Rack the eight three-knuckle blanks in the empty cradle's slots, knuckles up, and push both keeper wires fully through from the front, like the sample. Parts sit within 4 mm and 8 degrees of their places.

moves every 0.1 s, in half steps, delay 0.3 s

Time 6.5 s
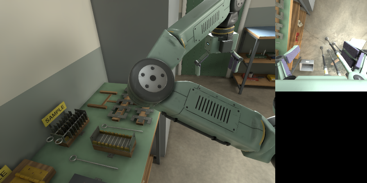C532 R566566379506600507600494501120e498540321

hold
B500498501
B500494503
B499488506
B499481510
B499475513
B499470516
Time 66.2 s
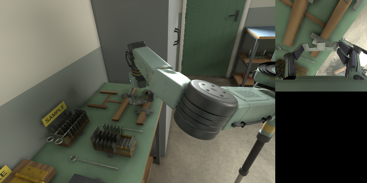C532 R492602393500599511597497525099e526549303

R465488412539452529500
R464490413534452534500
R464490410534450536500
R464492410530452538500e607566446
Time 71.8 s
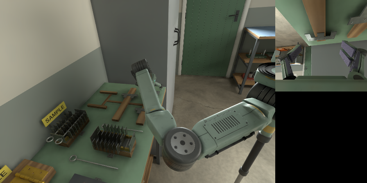C532 R507610435519575564407492537112e517588312

hold
R500502500
hold
hold
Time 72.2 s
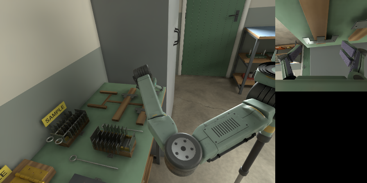C532 R507614436518573566407491535112e518592311

hold
R498504501
R498510501
R499518503
R499524503
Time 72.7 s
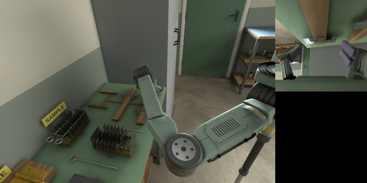C532 R507614436518573566407491535112e518592311

R499522503
R500514500500500500475
R499508498
hold
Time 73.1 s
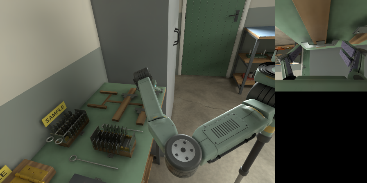C532 R507618437518573566407491535112e518594311

R500500500
hold
hold
R500498500
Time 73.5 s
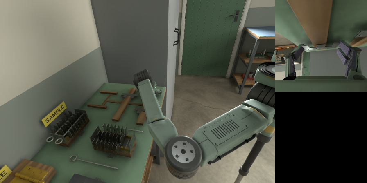C532 R507620437518573566407491535100e519595311

R500488500
R500476496498502501500
R496460480490510503500
R488450457482520508500
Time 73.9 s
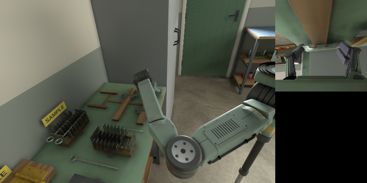C532 R507619437518573566407491535099e519595311

R478452427469532515500
R473460405461542521500
R467466390457550526500e498420501
R464466381457554533500e506422494
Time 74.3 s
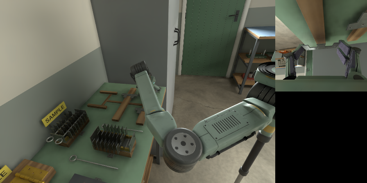C532 R505611431520579558411491544099e517587311

R466472384458552536500e513428486
R463474383461552542500e521434472
R463476388467550543500e535426456
R462480384470550546500e551426435
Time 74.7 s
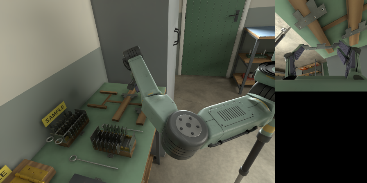C532 R499604408517595526433492574099e517572311

R463482386476550547500
R463484386480552552500
R462486384486552553500
R463486390492550552500
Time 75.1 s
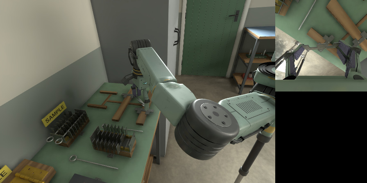C532 R491599385491600502466495594099e524557302

R463490390498552554500
R464494392502552554500
R468500404505546547500
R473508417506538540500
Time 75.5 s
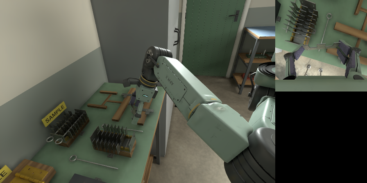C532 R483596362455589504504497600099e541558281

R482526446505526527500
R491540471503514514500
R498540492
R501530497
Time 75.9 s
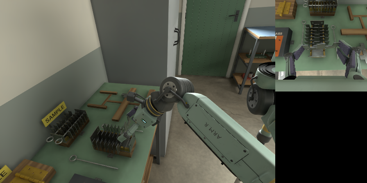C532 R477597343434571525535500594099e568579262

R501514502500500500500
hold
hold
R500500500
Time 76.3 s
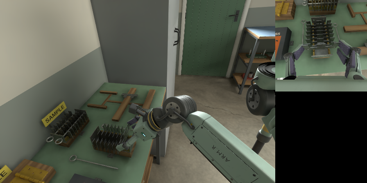C532 R477604341433568528538500592099e575589260

hold
R499506498
R499514498502500499500
R500524500
R500528500
R500524500
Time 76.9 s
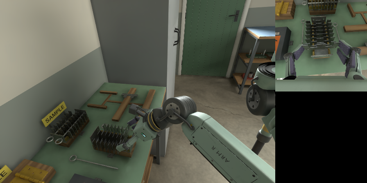C532 R477605342433568528538500592099e576590260

R499518498
R500508500
R500506500500500500513
R498506501501500497500
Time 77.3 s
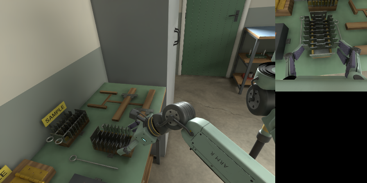C532 R477610341433568528538499592099e577593260

hold
hold
hold
hold
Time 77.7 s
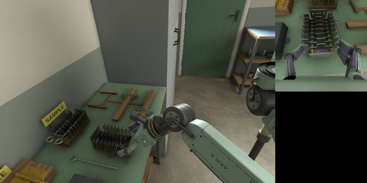C532 R476611341433568528538499592104e577594260

R500498500
R502490499
R502478499
R503460501499504498500
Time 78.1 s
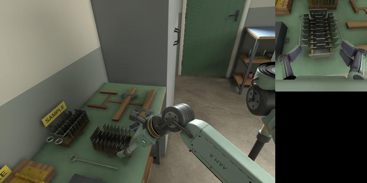C532 R476611342433569528538499592112e577594260

R498448505498508496491
R488448516494520489500
R476460531489534483480
R463476545483550477500
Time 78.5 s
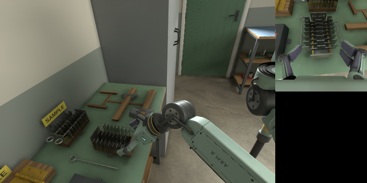C532 R477607342434569529539499592112e576591260

R455488555478562473480
R449496560474568473500
R449498560470568478479
R448500558465568483500
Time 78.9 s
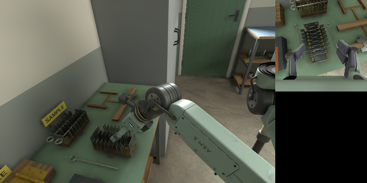C532 R472598347449578537558500581092e564580264

R447504557465568485480
R444506556462568489500
R446510555460568494482
R448514551462564501500
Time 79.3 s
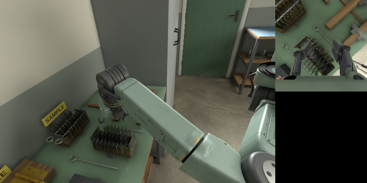C532 R462598359482592536590500544067e538569281

R452522545465556503490
R461536533473542505500
R474550519482528505500
R485562506491514505500
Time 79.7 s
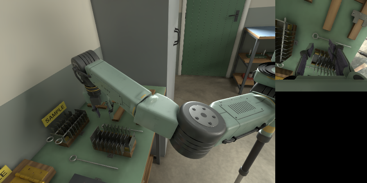C532 R451599371501599514600500497044e520561308

R494562501
R499548498
R501530497500500500500
R500514500
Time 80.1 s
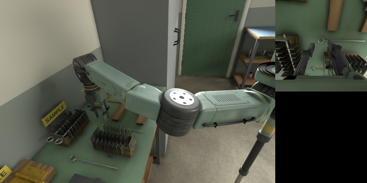C532 R445608376501600500597499474040e515562321

hold
hold
hold
hold
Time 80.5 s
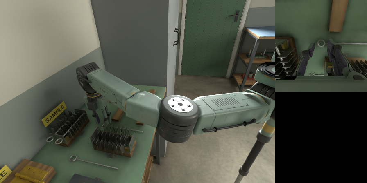C532 R445616376500600500597500474040e515565319

hold
hold
hold
R500504500
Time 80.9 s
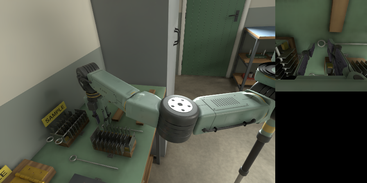C532 R445616376500600500597500474040e515565319

R500508500500502500500
R500518500
R500524500
R500524500
R500518500
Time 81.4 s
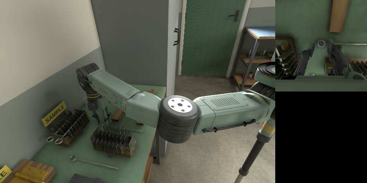C532 R445616376500600500596500474040e515566319

hold
R500508500
hold
R500508500500500500490
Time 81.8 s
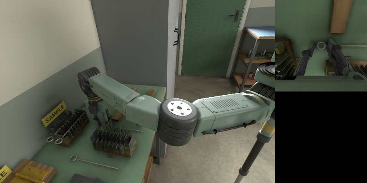C532 R445620376500600500596500473040e515568319

R500508500500500500490
R500508500500500500490
R500508500500500500476
hold
hold
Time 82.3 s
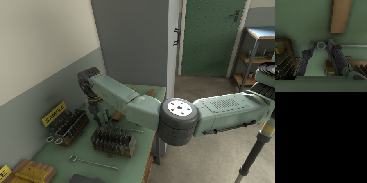C532 R445620376500600500596500473038e515568319

hold
hold
hold
hold
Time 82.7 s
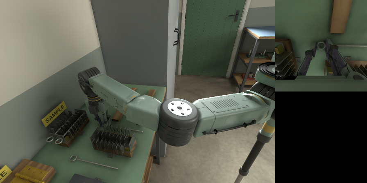C532 R445620376500600500596500473027e515568319

R499502498
R499494498
R500474500
R501450502
R501428502
R504420498500498500500
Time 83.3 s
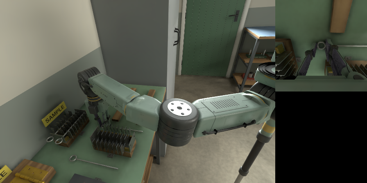C532 R445620376500600500596500473026e515568318

R514424492500488500500
R525432487500474500500
R540452478500458500500
R553472471499444498500e525492445
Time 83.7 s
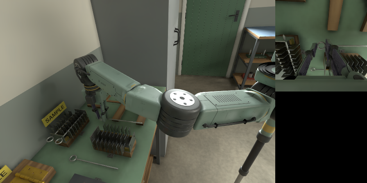C532 R446605376500600500597500474026e515561320

R565488464501432497500e532498430
R573498462501426497500
R575500461499424498500
R575500461499422498500
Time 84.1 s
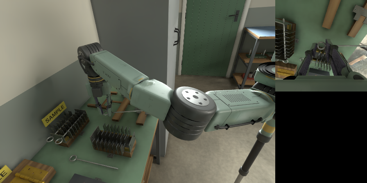C532 R455596371499600500600501506026e519556313

R574500460502422499500
R574502460502422499500
R575500461501424497500
R575500461501424497500
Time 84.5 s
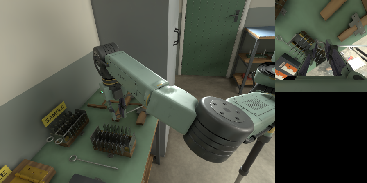C532 R470596363499600499582501557026e527554299

R573502462501424497500
R573500462502426499500
R575500461501424497500
R575500461501424497500
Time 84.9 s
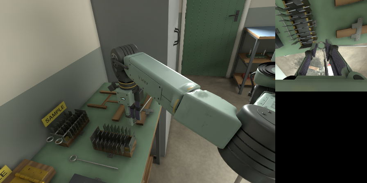C532 R485596355499600500542501591026e539550286

R573500462501424497500e573478462
R573500462500424500500e566504459
R572500461500422500500e569508460
R574500460501422497500
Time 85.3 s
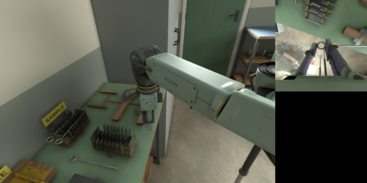C532 R500596347500600500489500599026e553545277

R575500461501424497500e579496470
R573500462501426497500e577512469
R565504464500430500500e576508477
R560510467499434498500
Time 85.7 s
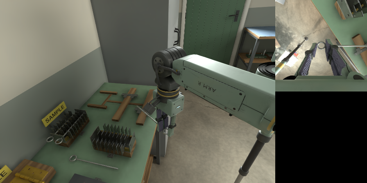C532 R515596339500600500439500579026e568544269

R547518474499448498500
R530528484502462499500
R511534492502480499500
R501536497500490500500
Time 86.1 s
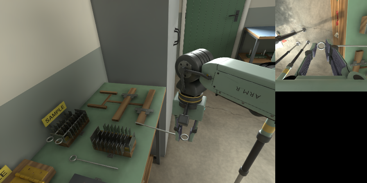C532 R528598332500600499409500542026e585544264

R496526500
R496518502
R498508501
hold
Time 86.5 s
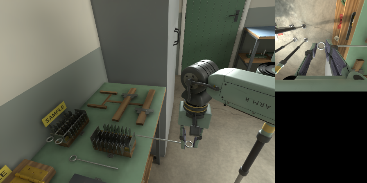C532 R531604331500600500404500529026e591545263

hold
R498498501
R495500503
R490500503
R486500503501502502500
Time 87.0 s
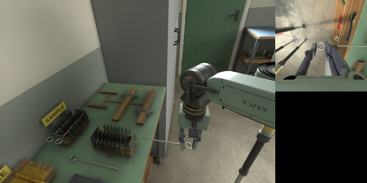C532 R530606331500600500404500529026e590545263

R484498504
R489500504
R492500502
hold
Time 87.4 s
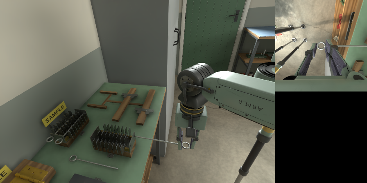C532 R528606331500600500405500530026e588545263

hold
hold
R493500504
R481500506e476504502
R463500511e450526500
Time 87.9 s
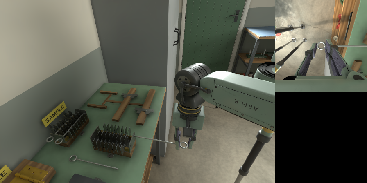C532 R527606332499600500405499530026e586545264

R450500516e434532504
R438500520e430518513
R434498520500500500500
R432498521
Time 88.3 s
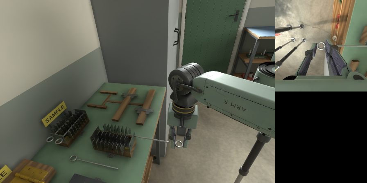C532 R522606334500600500405499530026e581546264

R429500521
R428500523
R430500522
R442500518
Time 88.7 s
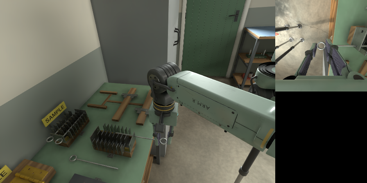C532 R508606338500600500405500530026e567548268

R449500514
R463500511
R474498507
R484498504
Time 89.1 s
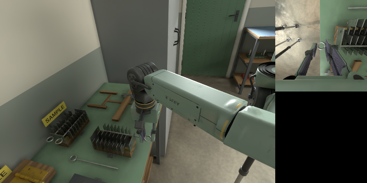C532 R495606342500600500405500530026e556548274

R490500503
hold
hold
hold
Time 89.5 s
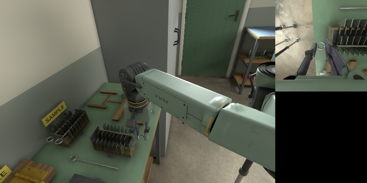C532 R490606343500600500405500530026e551548277

R500500500500500500510
R500500500500500500505
hold
hold
R496492502
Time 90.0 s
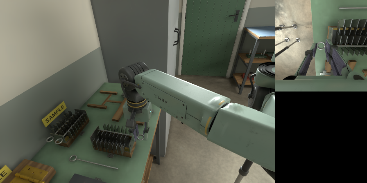C532 R489606344500600500405500530027e551548277

R496478502
R498474501500500504497
R502482499502500512500
R510496497505500525491e541508471
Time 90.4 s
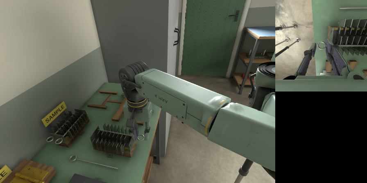C532 R490605343500600500405500530030e551548277

R516502496507502533500
R516508496506502536490
R514514497505502529500
R509518500503500519500
